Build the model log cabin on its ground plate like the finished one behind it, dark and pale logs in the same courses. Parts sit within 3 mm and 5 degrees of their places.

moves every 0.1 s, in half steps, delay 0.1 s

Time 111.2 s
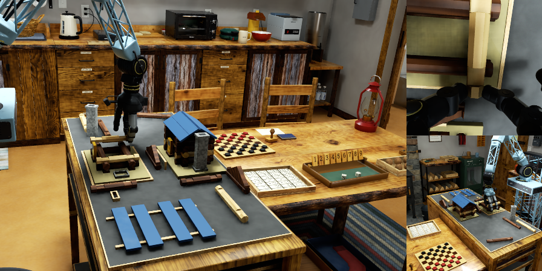C521 R433652639496600501462498593017t500479675i530594676m500520677r470595676e395486589

R500504498
R500508498
R500510498
R500512500
R498512500500502498500
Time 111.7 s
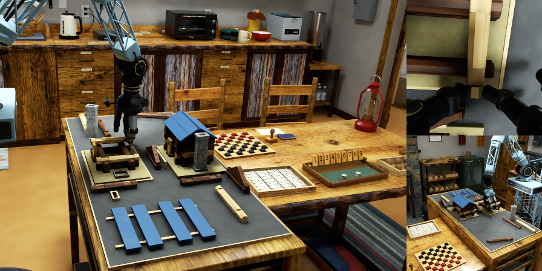C521 R433653639496600501462498593017t500479675i530594676m500520677r470595676e396487590

R500512500
R500510500500500500500
R500510500
R500510498
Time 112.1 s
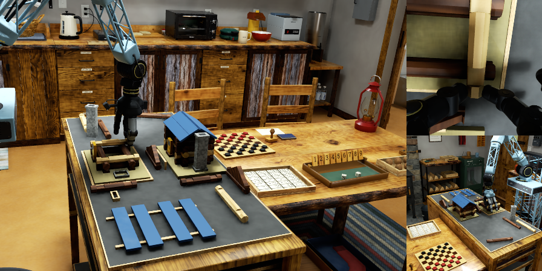C521 R433655639496600501463498593017t500479675i530594676m500520677r470595676e398488591

R500508500t500517493m500472487
R500504500t500506498m500490497
Rt500499500m500500501
Rm500501500
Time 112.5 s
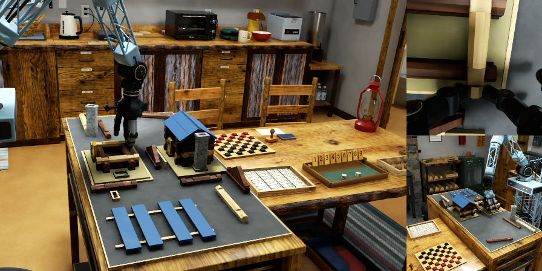C521 R433657639496600501463498593018t500479675i530594676m500520678r470595676e399489591

Rt500499500
Rm500500499
Rt500497500m500502500
Rt500496500m500503500
Rt500496500m500503500
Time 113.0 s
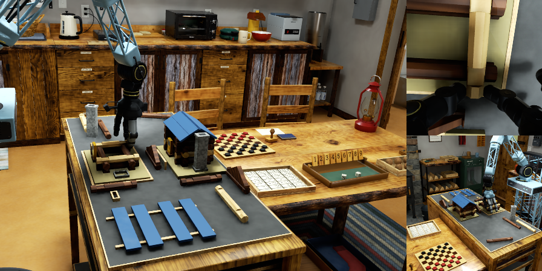C521 R433657639496600501463498593023t500476675i530594676m500523678r470595676e399489591

Ri500510495r500510495
Ri500519489r500517491
Rt500499500i500520489m500501500r500522486
Ri500519487r500518487
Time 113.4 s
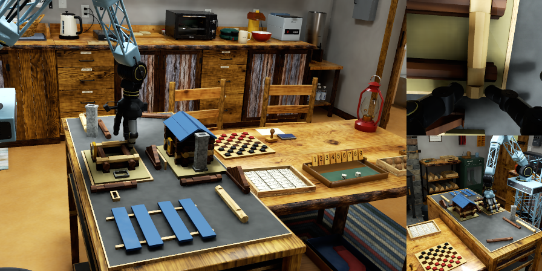C521 R433657639496600501463498593029t500473675i530602672m500525678r470603673e399489591

Rt500499500i500512491
Ri500508493r500508493
R500498500i500505496
R500488500r500503497
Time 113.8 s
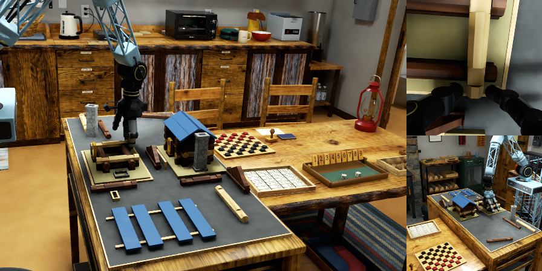C521 R433657639496600501463498593030t500472675i530621660m500526678r470621660e399489591

R500472498i500502499
R503448497500504500500r500501499
R508426492500510500500t500497500m500503500
R523410478500516500500
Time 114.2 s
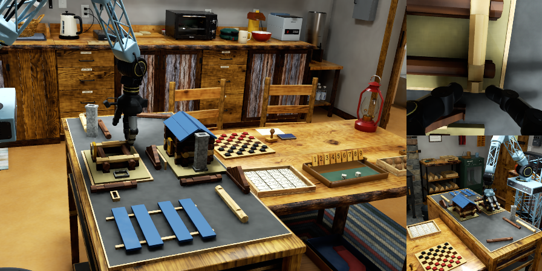C521 R433652638496600501464498593031t500472675i530625657m500526678r470624657e395486589

R540410459500522500500i500501499m500502500
R557424443500526500500
R570442431500530500500
R578462423500532500500i500502498
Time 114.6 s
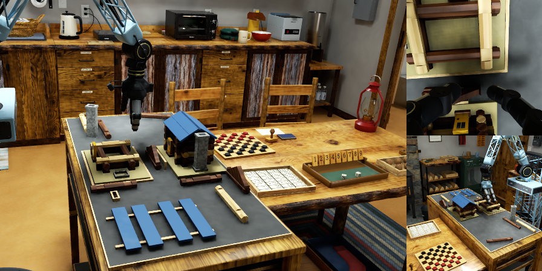C521 R441634632497600502477498597036t500469675i530623658m500528678r470624657e385478581

R581474417500534500500
R584486416500534500500
R584492416498534500500
R584496416498536500500
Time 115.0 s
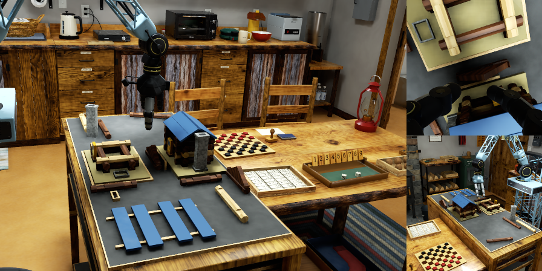C521 R457628616497600503500497600036t500469675i530623659m500528678r470624657e386479574

R583496418498538498500
R583498418498538498500
R583498418498538498500
R583498418498538498500
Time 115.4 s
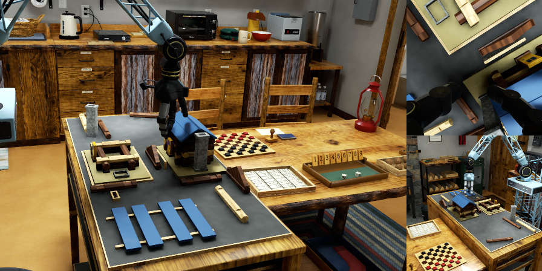C521 R475627599498600503526498596036t500469675i530623659m500528678r470624657e392483570

R583496418498540498500
R581498417498540498500
R582502415498538498500
R584506416498536498500
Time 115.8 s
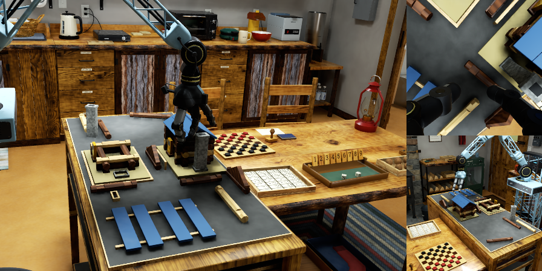C521 R492626583499600503552498585036t500469675i530623659m500528678r470624657e400490566

R583510418498536500500
R583518420498536500500
R581526421498534498500e553560475
R576540424498532498500e555566473
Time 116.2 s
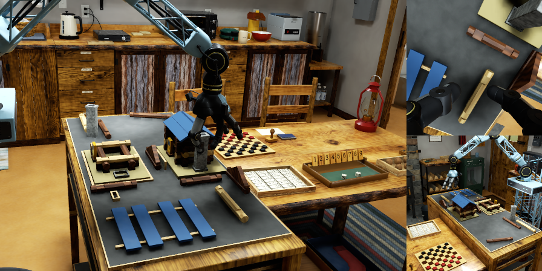C521 R509628566500600502572499569036t500469675i530623659m500528678r470624657e411500562

R571554427498532498500e557574475
R563574438498530498500
R552586450498528498500
R534590466498522498500
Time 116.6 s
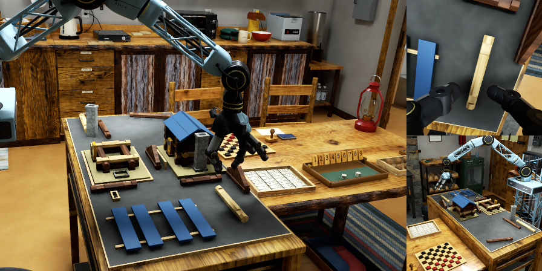C521 R524639552500600502586499551036t500469675i530623659m500528678r470624657e422515557

R521584480498518498500
R510564492498512498500
R502540498498508498500
R500518502
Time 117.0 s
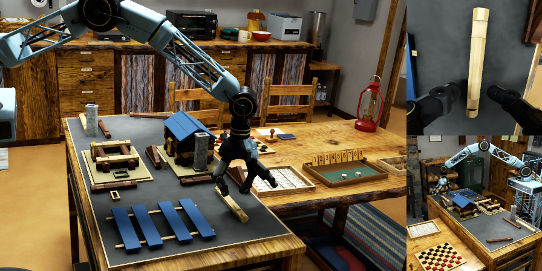C521 R530655546501600501592499538036t500469675i530623659m500528678r470624657e430528556

R498506502
hold
R500500500
R500502500
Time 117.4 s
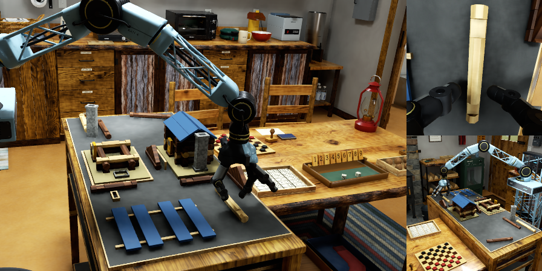C521 R530658546501600501593498537036t500469675i530623659m500528678r470624657e430529556

R500510500
R500522500
R500530500
R500532500
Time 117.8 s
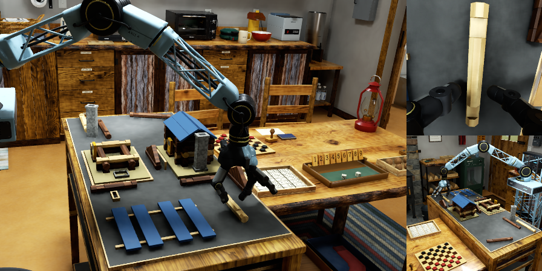C521 R530660546502600501593498537036t500469675i530623659m500528678r470624657e431530556

R500526500
R500518500
R500510500
hold
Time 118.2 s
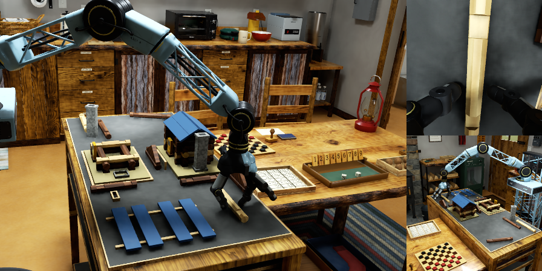C521 R530665546501600501593498537036t500469675i530623659m500528678r470624657e433533556

hold
Rt500502500i500502498m500497500
Rt500506500m500493500
Rt500509500m500490500
Rt500502500m500496499
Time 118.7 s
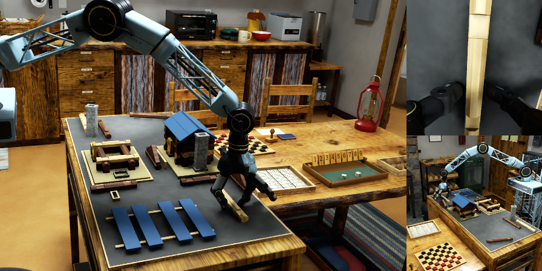C521 R530666546502600501593498537029t500472675i530622659m500524678r470624657e433534556

Rt500511497i500500499m500483494r500497503
Rt500521492i500497503m500468485r500495504
Rt500529487i500494505m500459477r500492506
Ri500493505m500461478r500492506
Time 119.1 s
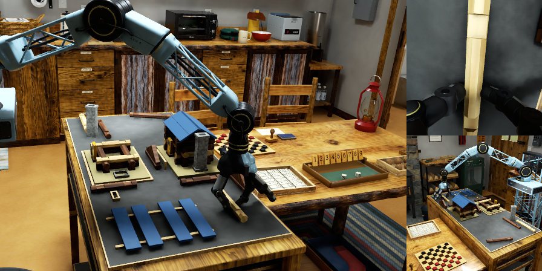C521 R530666546502600501593498537017t500477675i530619662m500518676r470621660e433534556

Rt500528487i500492506m500461478r500492506
Ri500493505r500492505
Ri500493505r500492505
Ri500495503r500492505
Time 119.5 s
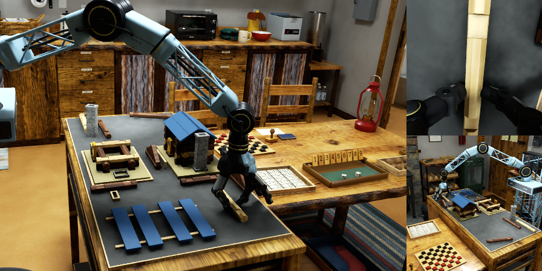C521 R530666546502600501593498537017t500478675i530610669m500518676r470611667e433534556

hold
R500494500r500494504
R500482500i500497502r500494504
R491464504i500496502r500493504
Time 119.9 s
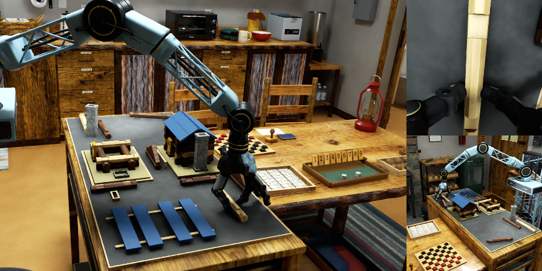C521 R530665546501600501593498537017t500478675i530606671m500518676r470604671e433534556

R474446515r500493504
R449440528
R425448543i500497501r500496502
R407464551
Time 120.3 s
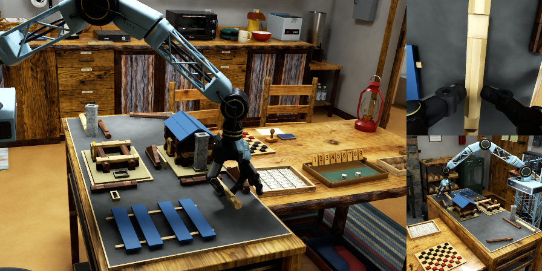C521 R523655550502600501593498537017t500478675i530602673m500518676r470596676e428524557

R399476558i500496502
R397484558i500496502
R397486558
R400486556
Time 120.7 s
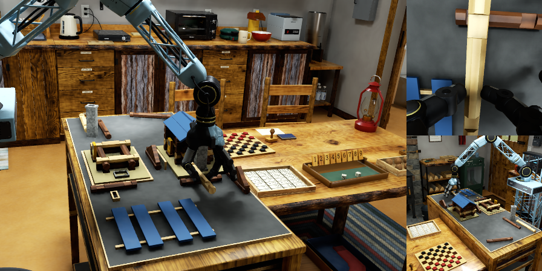C521 R503651561502600500593498537017t500478675i530597676m500518676r470595676e416506563

R399486558501500504500
R397486558
R397486558
R398486556
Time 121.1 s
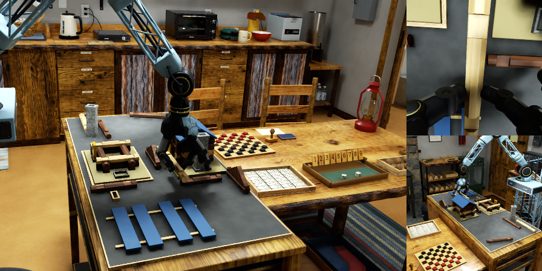C521 R482648572501600501593498537017t500478675i530596676m500518676r470595676e405494569

R400486556
R400488556
R399488558
R399486558
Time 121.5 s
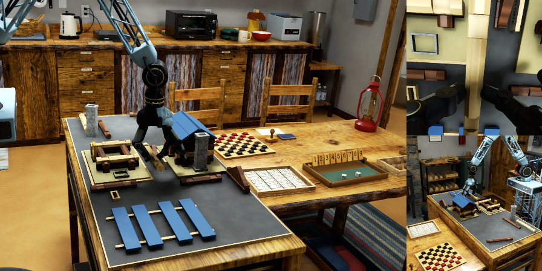C521 R461645583501600501593499537017t500478675i530596676m500518676r470595676e394484575

R399486558
R397486558
R398488556
R400488556
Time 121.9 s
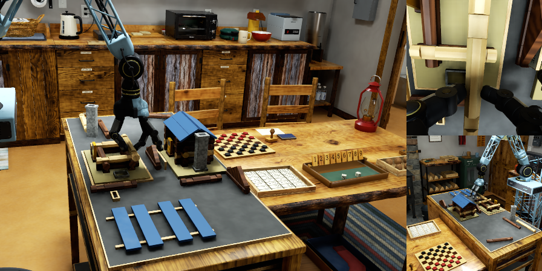C521 R440643595501600500593499537017t500478675i530596676m500518676r470595676e381476581

R399492558501500504500
R407506553
R423524545
R447534529
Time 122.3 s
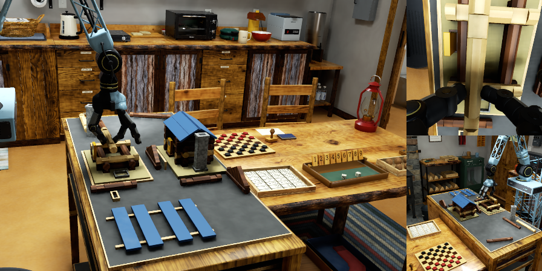C521 R420643605500600501593500537017t500478675i530596676m500518676r470595676e370471587

R474532515
R493524505
hold
hold
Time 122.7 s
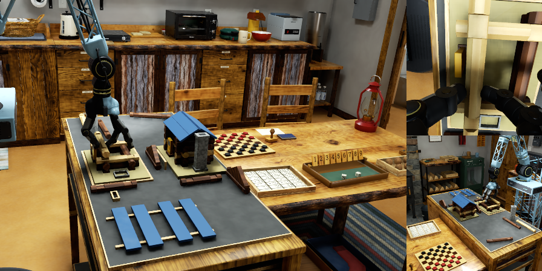C521 R415649608500600501593500537017t500478675i530596676m500518676r470595676e373473591

hold
hold
R500502500
R498506500500500498500
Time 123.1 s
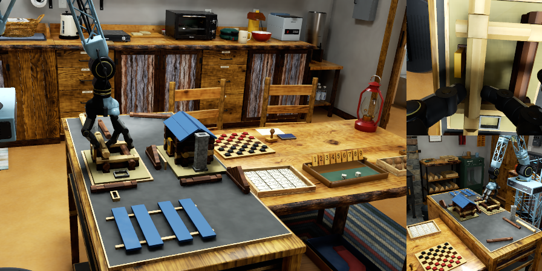C521 R415649608499600501593500537017t500478675i530596676m500518676r470595676e374473591

R498510498
R498512498
R500512498
R500510500
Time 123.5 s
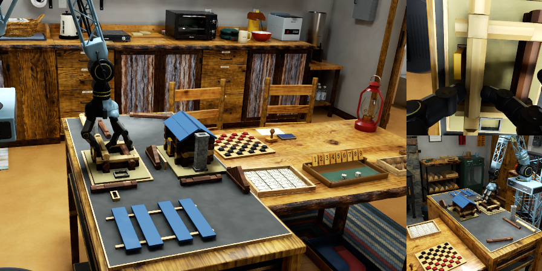C521 R415651608500600501593499537017t500478675i530596676m500518676r470595676e375474591

R500510500
R500510500
R500510500
R500508500
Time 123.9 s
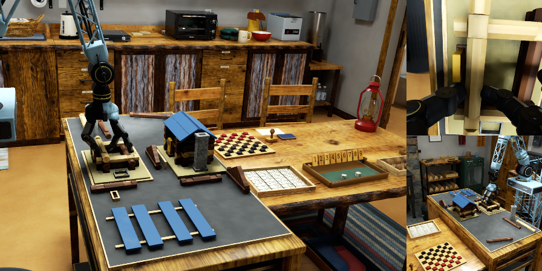C521 R415653608500600501593499537017t500478675i530596676m500518676r470595676e378475592

R498506500t500514495m500479492
Rt500499500m500499500
Rm500501500
hold
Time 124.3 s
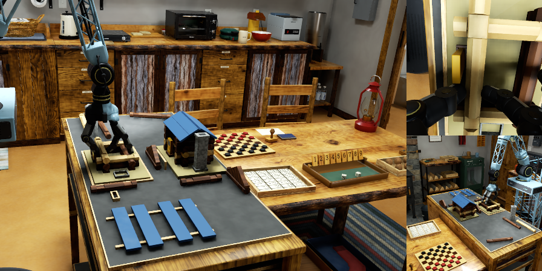C521 R415654608500600501593499537019t500476675i530596676m500519677r470595676e379476592

Rt500499500
R500500500m500500499
Rt500497500m500501500
Rm500502500
hold
Ri500505497m500502500r500505497
Ri500517490m500503501r500516491
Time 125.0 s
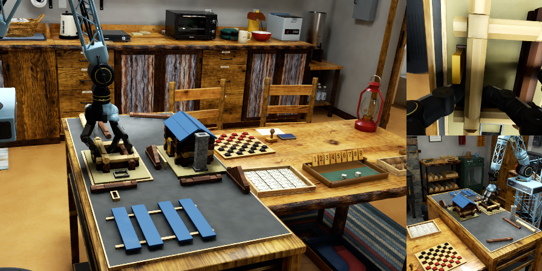C521 R415654608500600501593499537025t500473675i530596676m500522677r470595676e379476592

Rt500499501i500522487m500503501r500517491
Ri500519488m500503501r500516490
Rt500499501i500513490r500514490
Ri500507494r500512490
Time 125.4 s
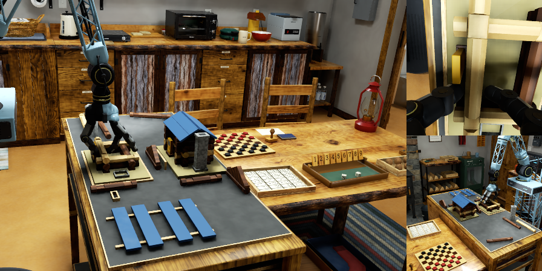C521 R415654608500600501593499537029t500472675i530617664m500525678r470612667e379476592

R500494500i500505496r500509493
R500484500i500505496r500505496
R500462502i500502498
R500438502i500501499
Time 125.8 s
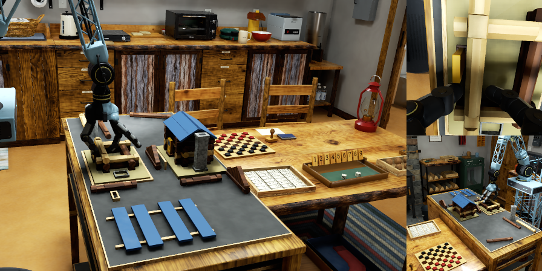C521 R415653608500600501593499537031t500472676i530624658m500526678r470624657e377475592

R495416511t500498500i500501499m500503500
R489402524i500503497
R482404545500500498500
R474416564
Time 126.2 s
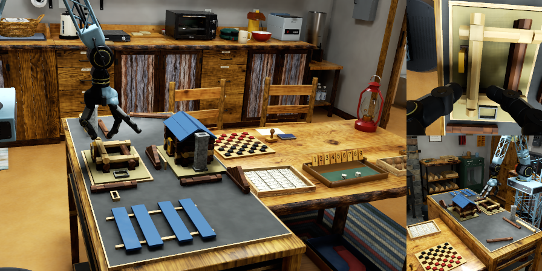C521 R414637610501600501593499537034t500471676i530623659m500528678r470624657e360468588

R468434581t500499500
R466450593
R462466600
R459478604500500500500
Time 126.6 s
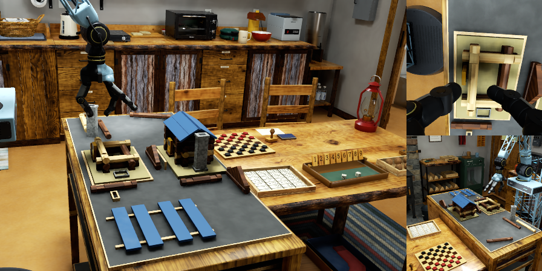C521 R407623625502600501593498537036t500469676i530622659m500529678r470624657e344463588

R457490605
R457498605
R459504606502500498500
R459506606
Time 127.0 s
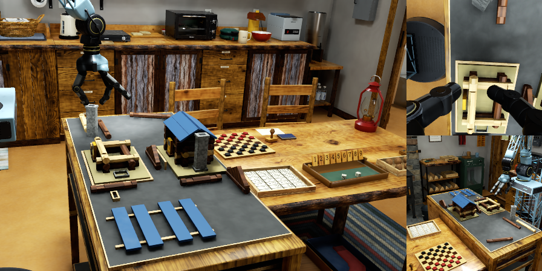C521 R398620647502600500593498537036t500469676i530622659m500529678r470624657e343464592

R456510607
R459512606
R459518604502498498500
R457522603e530522558
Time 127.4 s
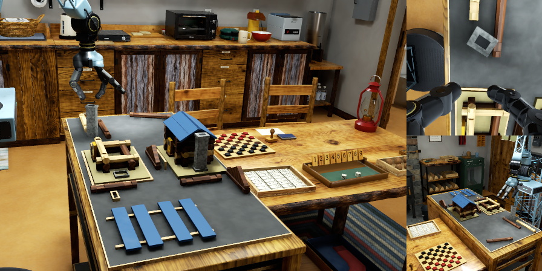C521 R389621668503600501593497537036t500469676i530622659m500529678r470624657e347466602

R458528601
R462536600
R463548594502500498500
R462558590
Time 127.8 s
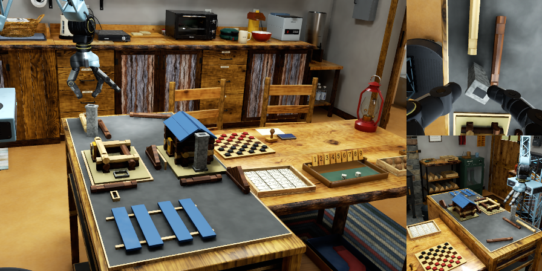C521 R380627689504600501593496538036t500469676i530622659m500529678r470624657e353471616

R467572579
R473584566
R482590547502500498500
R487588530
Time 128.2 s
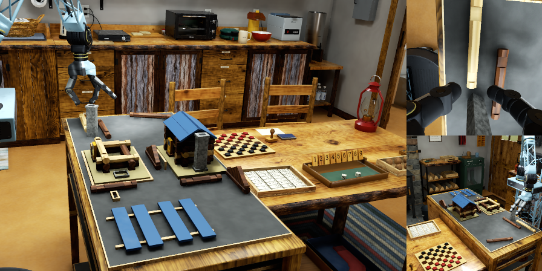C521 R373641705504600501592496538036t500469676i530622659m500529678r470624657e357481635

R493572515
R499550504
R502526500
R502510498
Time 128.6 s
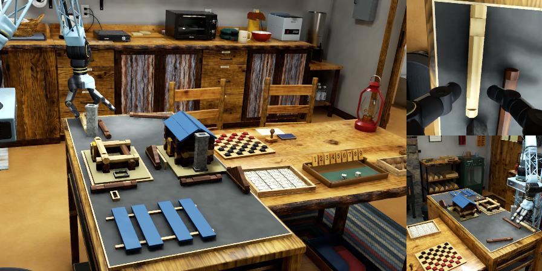C521 R371656710505600501592495538036t500469676i530622659m500529678r470624657e359489647

hold
R500500498
hold
hold
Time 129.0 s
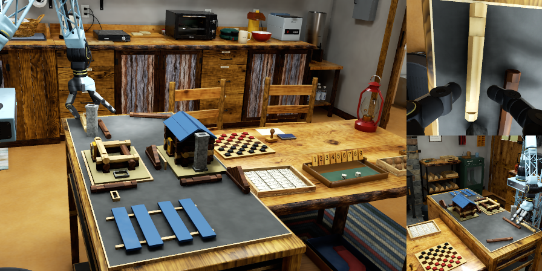C521 R371657710505600502592495538036t500469676i530622659m500529678r470624657e359490648

R500512502
R500524502
R500532502
R500532502500502500500
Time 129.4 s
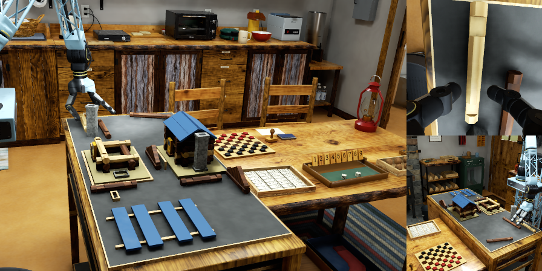C521 R371660710505600502592495538036t500469676i530622659m500529678r470624657e359492650

R500526500
R500520500
R500510500
hold
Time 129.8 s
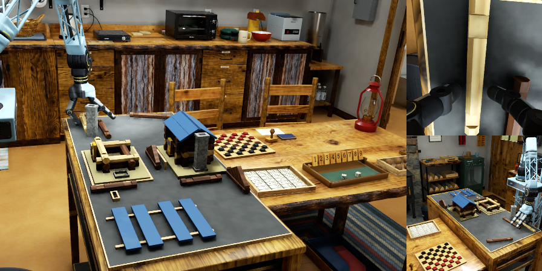C521 R371665710505600502593495537036t500469676i530622659m500529678r470624657e359495654

hold
Rt500502500i500502498m500499500
Rt500506500m500495500
Rt500509500m500492500
Rt500505500m500490500
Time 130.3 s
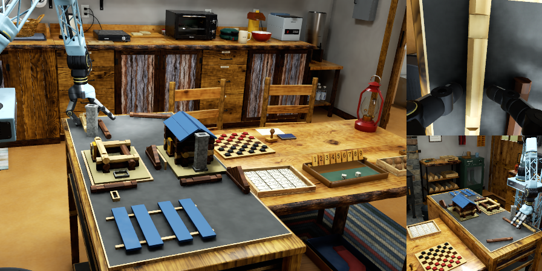C521 R371666710505600502593495537031t500472676i530622660m500526678r470624657e359495654

Rt500505500m500495500
Rt500504500m500499500
Rt500511496i500501499m500486494r500497502
Rt500520491i500498502m500470486r500493506
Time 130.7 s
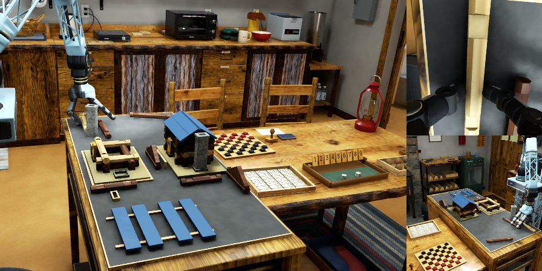C521 R371666710505600502593495537021t500477676i530621660m500522678r470624657e359495654

Rt500524488i500494505m500462480r500493506
Rt500522490i500492506m500464482r500492506
Rt500522490i500492506r500492506
Ri500493505m500463481r500492506
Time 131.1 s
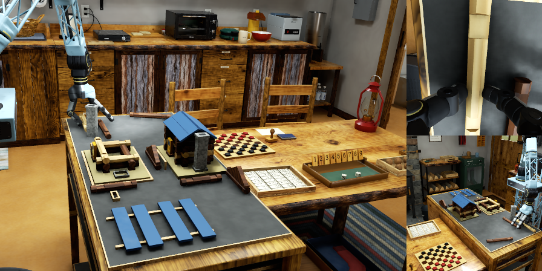C521 R371666710505600502593495537017t500480675i530614666m500520677r470615664e359495654

Ri500493504r500492505
R500498500i500494504r500492505
R500488500i500495503m500464482r500492505
R500474500i500494503r500492505
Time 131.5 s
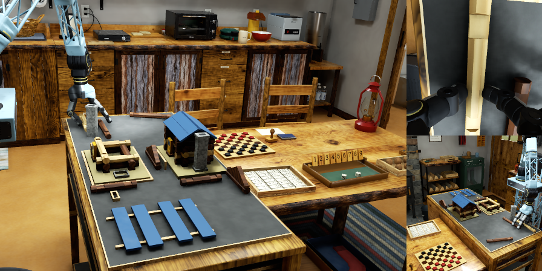C521 R371666710505600502593495537017t500480675i530607671m500520677r470606671e359495654

R500450500i500496502r500493504e500470463
R500426498i500496502r500496502e497458448
R502404498i500496502e490448434
R500392500e483446429
